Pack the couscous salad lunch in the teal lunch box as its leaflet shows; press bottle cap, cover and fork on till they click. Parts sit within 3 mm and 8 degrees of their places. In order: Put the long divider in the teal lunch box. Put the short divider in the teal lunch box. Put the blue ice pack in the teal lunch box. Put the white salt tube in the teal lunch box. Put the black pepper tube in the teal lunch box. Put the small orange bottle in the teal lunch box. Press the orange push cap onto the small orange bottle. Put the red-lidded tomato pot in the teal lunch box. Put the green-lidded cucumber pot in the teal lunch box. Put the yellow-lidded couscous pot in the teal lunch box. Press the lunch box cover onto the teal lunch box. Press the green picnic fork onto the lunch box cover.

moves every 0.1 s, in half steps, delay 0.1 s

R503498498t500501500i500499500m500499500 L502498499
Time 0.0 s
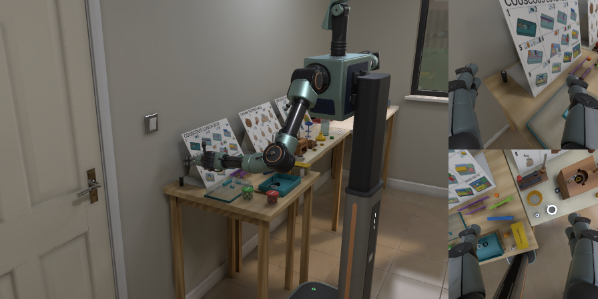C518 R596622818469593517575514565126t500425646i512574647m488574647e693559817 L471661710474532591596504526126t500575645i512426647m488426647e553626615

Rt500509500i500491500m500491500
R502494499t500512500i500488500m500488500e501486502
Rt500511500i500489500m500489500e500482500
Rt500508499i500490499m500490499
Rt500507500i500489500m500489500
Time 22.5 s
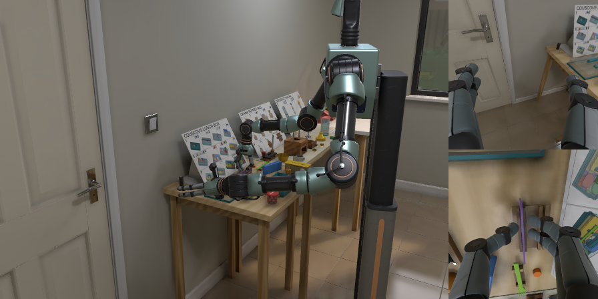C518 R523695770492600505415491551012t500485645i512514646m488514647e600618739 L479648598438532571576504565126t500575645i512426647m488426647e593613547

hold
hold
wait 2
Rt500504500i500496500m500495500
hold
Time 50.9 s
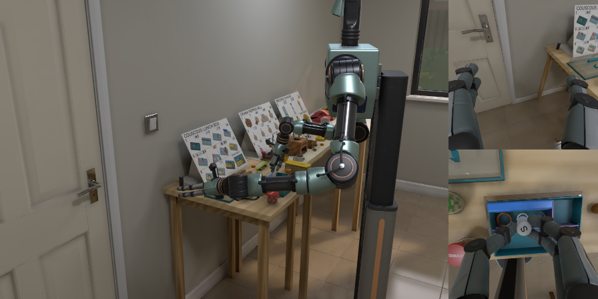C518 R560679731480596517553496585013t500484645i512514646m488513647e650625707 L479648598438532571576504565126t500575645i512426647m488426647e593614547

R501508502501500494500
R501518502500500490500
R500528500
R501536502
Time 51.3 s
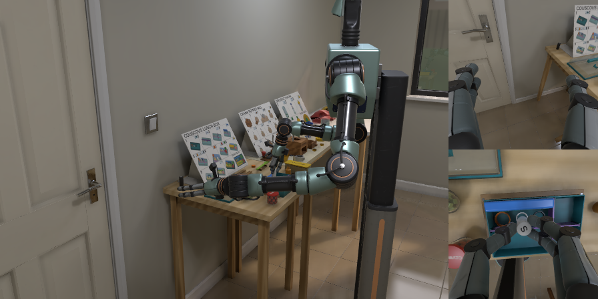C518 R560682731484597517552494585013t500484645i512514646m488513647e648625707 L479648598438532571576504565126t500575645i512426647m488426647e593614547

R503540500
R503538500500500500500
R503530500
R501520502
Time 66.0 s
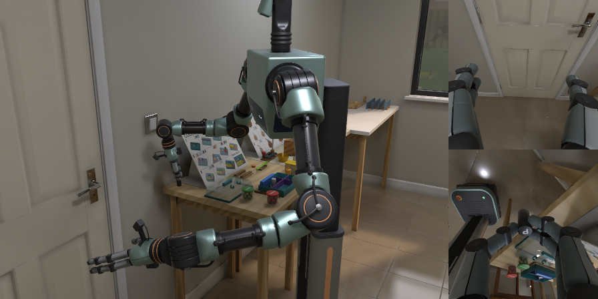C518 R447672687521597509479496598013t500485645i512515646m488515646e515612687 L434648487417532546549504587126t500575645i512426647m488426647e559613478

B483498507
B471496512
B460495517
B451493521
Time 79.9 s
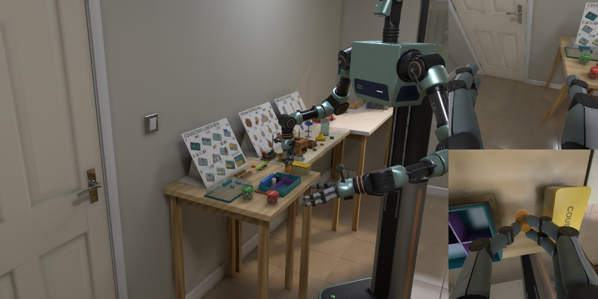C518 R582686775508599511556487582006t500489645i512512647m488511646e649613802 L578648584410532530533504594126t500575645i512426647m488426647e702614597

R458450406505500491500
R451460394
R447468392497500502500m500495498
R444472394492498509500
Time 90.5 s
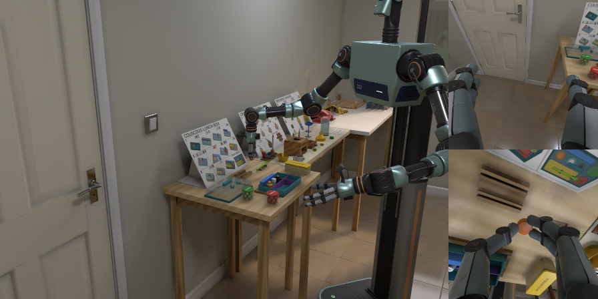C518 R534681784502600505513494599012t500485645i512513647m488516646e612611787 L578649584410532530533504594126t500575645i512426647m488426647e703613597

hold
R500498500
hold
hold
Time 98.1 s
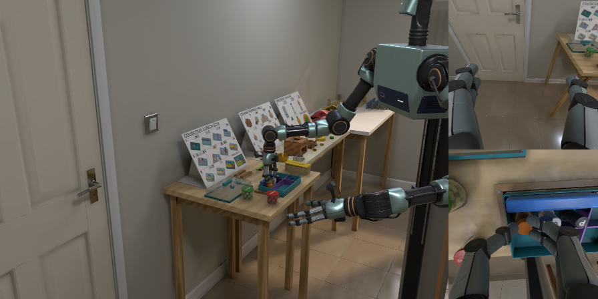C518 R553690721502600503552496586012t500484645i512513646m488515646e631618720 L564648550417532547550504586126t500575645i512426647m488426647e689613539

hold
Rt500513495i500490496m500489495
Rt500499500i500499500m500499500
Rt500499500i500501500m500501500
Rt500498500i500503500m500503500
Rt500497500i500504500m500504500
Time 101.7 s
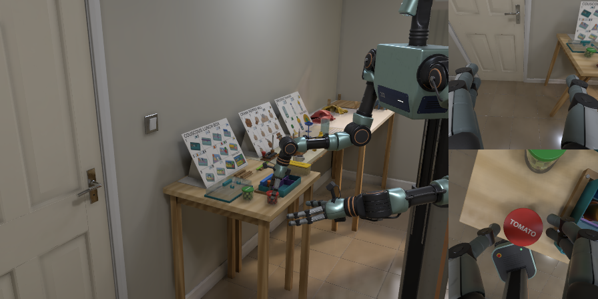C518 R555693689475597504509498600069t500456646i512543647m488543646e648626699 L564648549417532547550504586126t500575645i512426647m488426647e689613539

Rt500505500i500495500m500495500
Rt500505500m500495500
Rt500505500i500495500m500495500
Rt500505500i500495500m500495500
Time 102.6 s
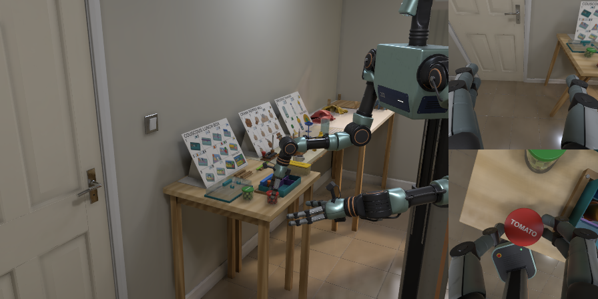C518 R555693689474597504509498600053t500464646i512534647m488534647e648626699 L564648549417532547550504586126t500575645i512426647m488426647e689613539

Rt500518496i500489498m500490498
Rt500518496i500488498m500489498
Rt500518496i500486497m500487497
hold
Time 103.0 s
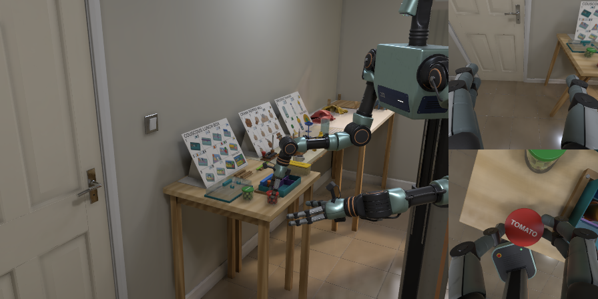C518 R555693689475597504509498600050t500466645i512534647m488533647e648626699 L564648549417532547550504586126t500575645i512426647m488426647e689613539

hold
R504468505500504500500
R508440514497508500500
R523430543497514500500
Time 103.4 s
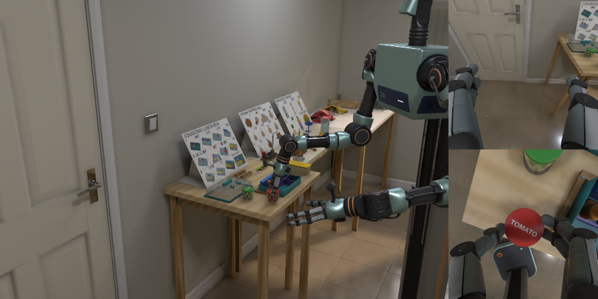C518 R555689690474597504511499599050t500466645i512533647m488533646e648626699 L564649549417532547550504586126t500575645i512426647m488426647e689613539

R539438574499520498500
R550454598500524497500
R559476609500524497500
R561490615500522500500
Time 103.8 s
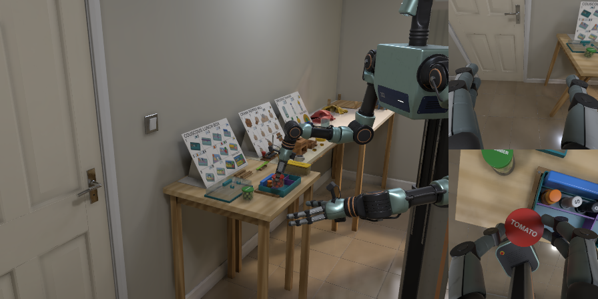C518 R562678703476597507524499597050t500466645i512533647m488533646e655627711 L564648549417532547550504586126t500575645i512426647m488426647e689613539

R561494615501520502500
R558496612503518500500
R557496607503518500500
R552496594502518499500
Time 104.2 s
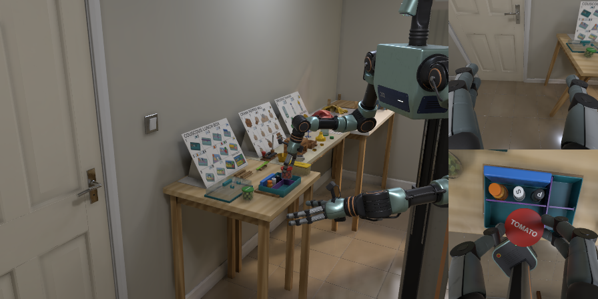C518 R576677730477597512540498592049t500466645i512533647m488533646e666620739 L564648550417532547550504586126t500575645i512426647m488426647e689613539

R547498580502516499500
R532502558500514500500
R520506535498512501500
R511504517
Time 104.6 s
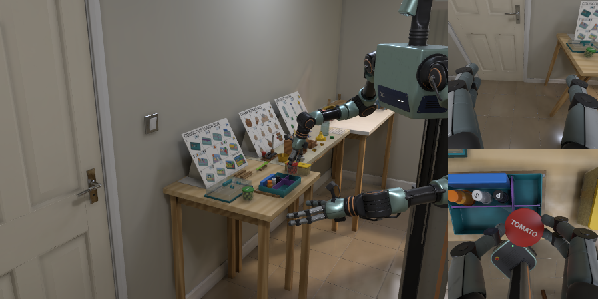C518 R584677746479597515550498586049t500466645i512533647m488533646e671606759 L564648550417532547550504586126t500575645i512426647m488426647e688613539

R505500504500502500500
hold
hold
hold
hold
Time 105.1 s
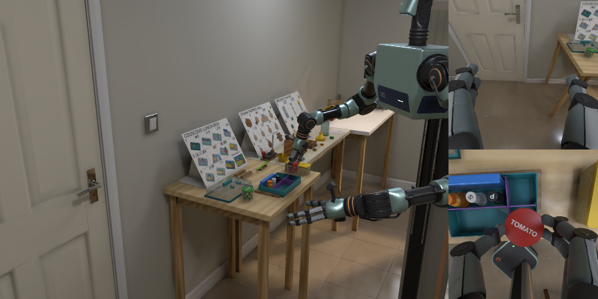C518 R585678747479597515552498585049t500466645i512533647m488533646e672604761 L564648550417532546550504586126t500575645i512426647m488426647e688613539

R502508499501500504500
R502518496502500509500
R503528498
R503536500
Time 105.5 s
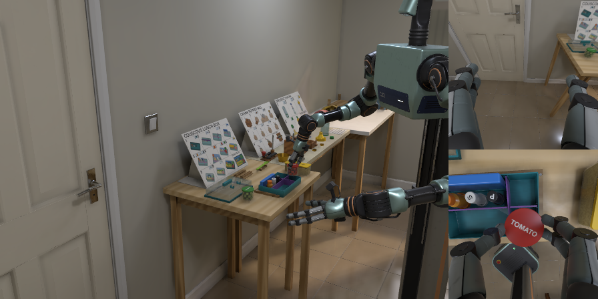C518 R585681746476596515552499585049t500466645i512533647m488533646e673605759 L564648550417532546550504586126t500575645i512426647m488426647e688613539

R500538500
R500538500
R502530499
R503520500
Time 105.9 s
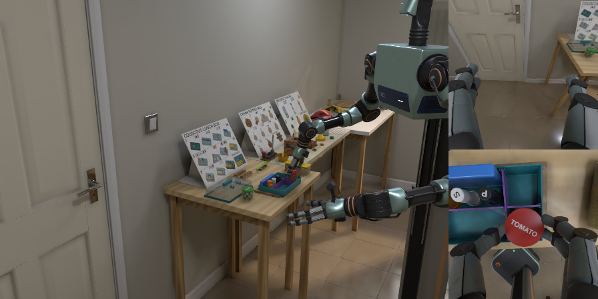C518 R585689746476596515552499585049t500466645i512533647m488533646e674610753 L564648550417532546550504586126t500575645i512426647m488426647e688613539

R503514500501500502500
R503510500
hold
hold
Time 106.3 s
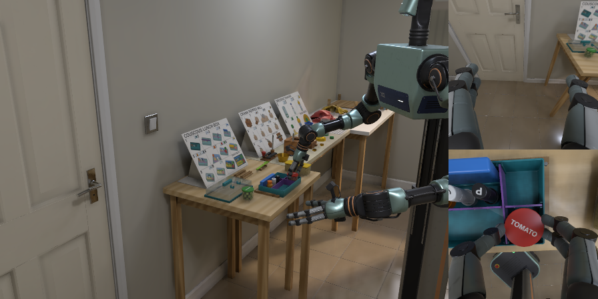C518 R585692746475596516552499585049t500466645i512534647m488533646e674613750 L564648550417532546550504586126t500575645i512426647m488426647e688613539

hold
R501500502t500509499i500493499m500493499
Rt500499500i500499500m500499500
Rt500499500i500502500m500502500
Rt500498500i500503500m500503500
Rt500497500i500504500m500504500
Rt500495500i500505500m500505500
Rm500506500
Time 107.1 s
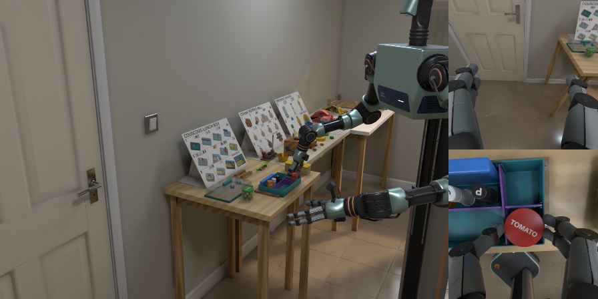C518 R585692746475596516552499585054t500464645i512536647m488535646e674613750 L564648550417532547550504586126t500575645i512426647m488426647e688614539

Ri500502500m500504500
Rm500501500
hold
R502498499
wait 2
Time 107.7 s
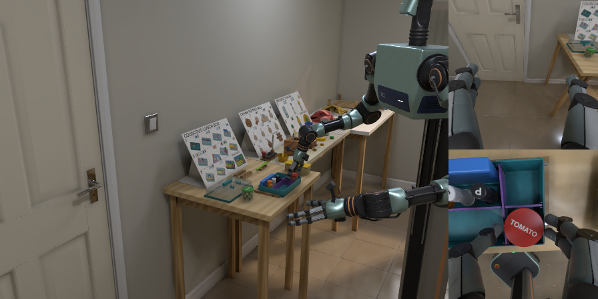C518 R585692746475596516552499585063t500459645i512540647m488540646e674613750 L564648550417532547550504586126t500575645i512426647m488426647e688613539

hold
R503472500500502503500t500497500i500503500m500503500
R501446494500506510500
R488444471498514527500t500497500i500503500
R471454446495522542500
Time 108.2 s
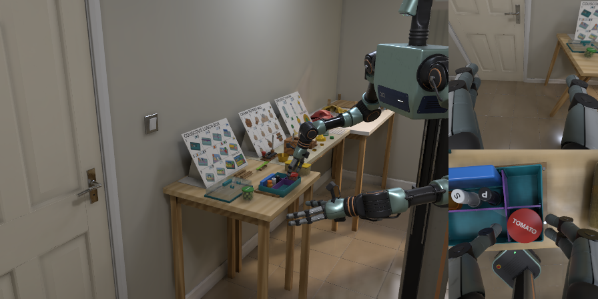C518 R585687746472595517554501584067t500458645i512541647m488541646e676610754 L564648550417532547550504586126t500575645i512426647m488426647e688613539

R452462421488524547500
R434470407485520542500
R417482402484514532500
R409492411488506517500
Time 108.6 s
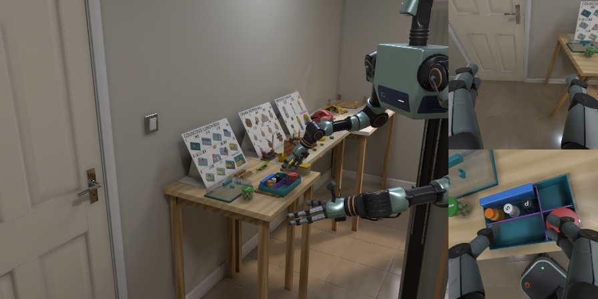C518 R574678731447583516562525574069t500456645i512542647m488542646e681617741 L564648550417532546550504586126t500575645i512426647m488426647e688614539

R401498420496494501500
R395500427504484489500
R394504435511470479500
R397506445515460471500
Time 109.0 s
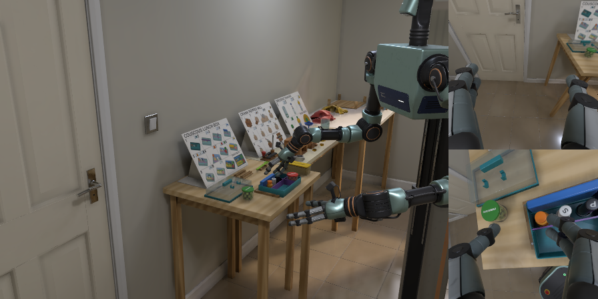C518 R553678713444582512560530574069t500456645i512542647m488542646e664627718 L564648549417532546550504586126t500575645i512426647m488426647e688614539

R409508457516452468500
R426508469516450468500
R450506481514454472500
R469504489512458476500
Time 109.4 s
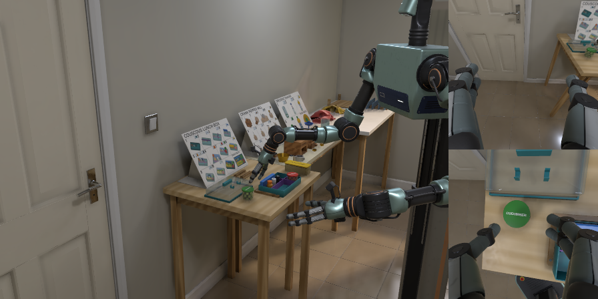C518 R533681702462592506536508593069t500456645i512542647m488542646e635622707 L564649549417532546550504586126t500575645i512426647m488426647e689613539

R486512495508468481500
R494518499503480488500
R501514502502490493500
hold
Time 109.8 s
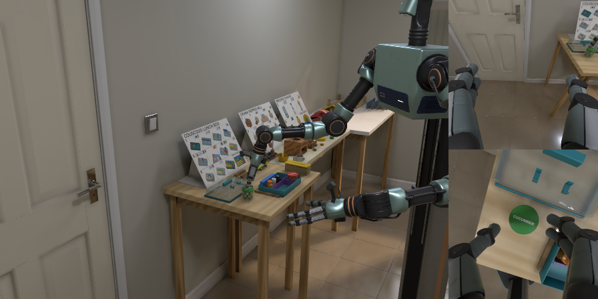C518 R528684700474597504513499599069t500456645i512542647m488542646e622616705 L564648549417532546550504586126t500575645i512426647m488426647e689613539

hold
R503498500498500501500
hold
hold
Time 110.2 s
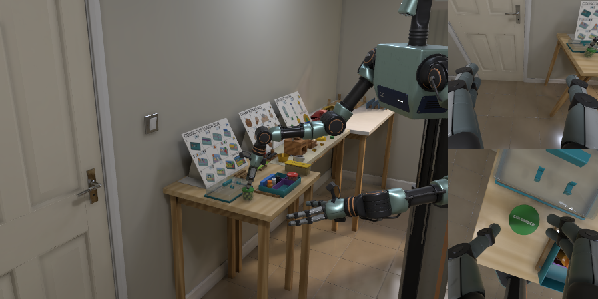C518 R528684700475597504511499599069t500456645i512542647m488542646e622615705 L564648549417532547550504586126t500575645i512426647m488426647e689613539

R496512505
R492526506
R494532505
R498530501
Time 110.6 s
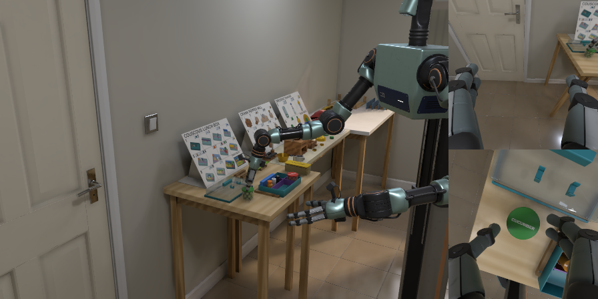C518 R527688701475597504511499599069t500456645i512542647m488542646e620614705 L564648549417532547550504586126t500575645i512426647m488426647e689613539

R503524500
R504514502501500502500
R504506502
hold
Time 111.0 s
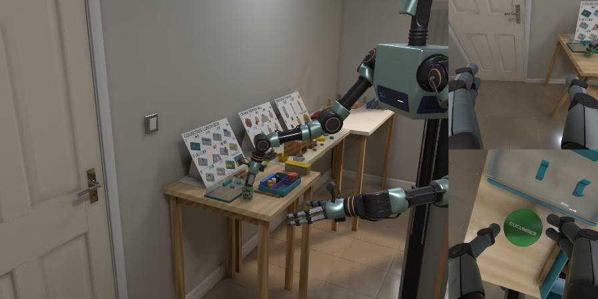C518 R527693701474597505511498599069t500456645i512542647m488542646e618613704 L564648550417532547550504586126t500575645i512426647m488426647e689613539

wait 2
Rt500505500i500495500m500495500
hold
Rt500505500i500495500m500495500
Rt500505500i500495500m500495500
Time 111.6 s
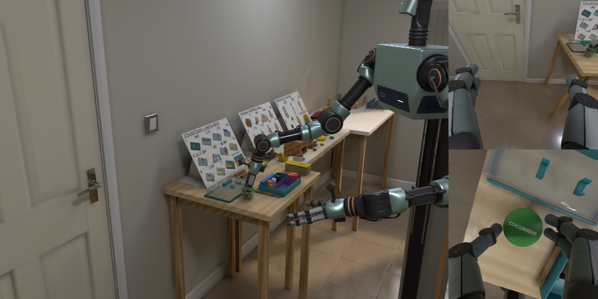C518 R527693701474597505511498599062t500460645i512539647m488539646e618613704 L564648549417532547550504586126t500575645i512426647m488426647e689613539

Rt500505500i500495500m500495500
Rt500505500i500495500m500495500
Rt500505500i500495500m500495500
Rt500499500i500499500m500495500
Rt500506499i500496499m500496500
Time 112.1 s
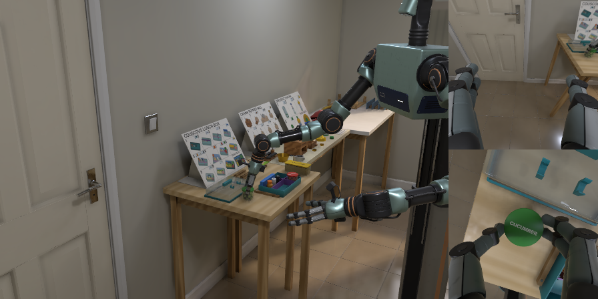C518 R527693701474597505511498599052t500464646i512534647m488533647e618613704 L564648550417532547550504586126t500575645i512426647m488426647e689613539

Rt500513497i500491498m500492498
Rt500519496i500487498m500489498
Ri500488498
Rt500518496i500486498m500487498
Rt500517496i500486497
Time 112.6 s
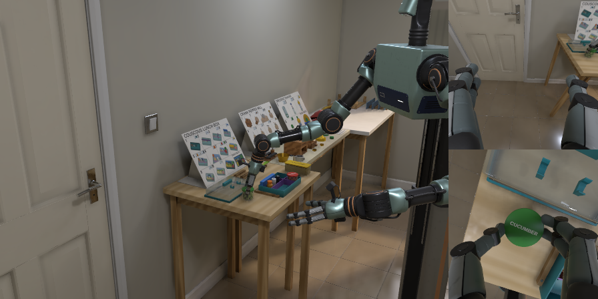C518 R527693701474597505511498599049t500466645i512533646m488533646e618613704 L564648550417532547550504586126t500575645i512426647m488426647e689613539

Rm500487497
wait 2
R501474502
R505450504
R516434521499500498500
R531432544
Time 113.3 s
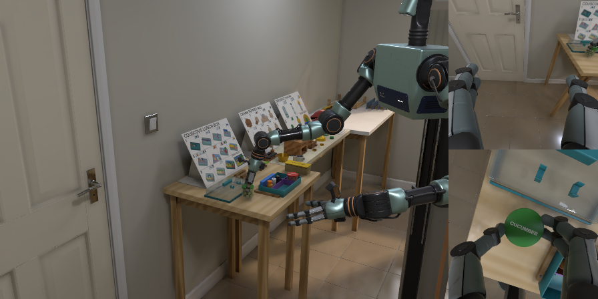C518 R527688701474596505512498599049t500466645i512533646m488532646e620614705 L564649550417532547550504586126t500575645i512426647m488426647e689613539

R547436567500498497500
R562444584
R573462595500496497500
R576482598500496497500
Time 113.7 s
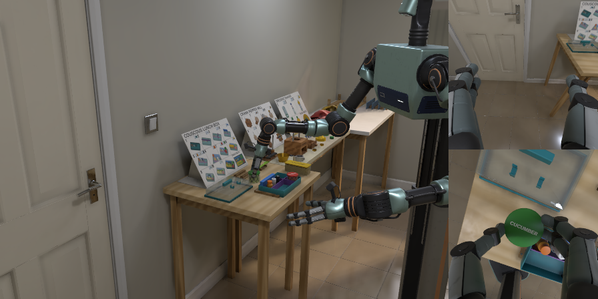C518 R536675714475597505511498599049t500466645i512533646m488532646e630619717 L564649549418532547550504586126t500575645i512426647m488426647e689613539

R578490599500496497500
R579492596502496499500
R579496593500494500500
R580500590500494500500
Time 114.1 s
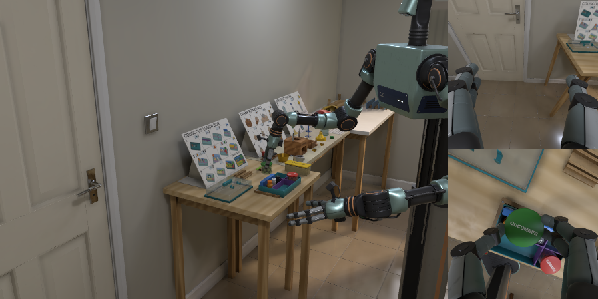C518 R553672734476597505507497600049t500466645i512533646m488532646e646617740 L564648550418532547550504586126t500575645i512426647m488426647e689613539

R570504578500496500500
R558510566500496500500
R544520547500496503500
R528528529498498504500
